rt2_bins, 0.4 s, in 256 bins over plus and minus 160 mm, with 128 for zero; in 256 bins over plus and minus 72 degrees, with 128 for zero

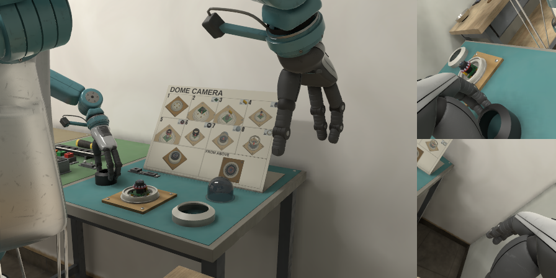R 313 -473 274, 0 0 -100, 100 0 0, 96, tips 15 -12 123, 21 106 124, 4 106 125. L 418 245 31, 0 0 -100, 2 100 0, 58, tips 15 -9 125, 21 -83 126, 4 -81 126. Base. Camera -136 -744 392, 68 69 -23, 71 -70 1

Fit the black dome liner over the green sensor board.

0 128 128 128 128 128 128 0 128 128 128 128 128 128 128 128 128 128 127 130 128 128 128 142 128 124 128 128 129 128 128 128 128 128 128 128
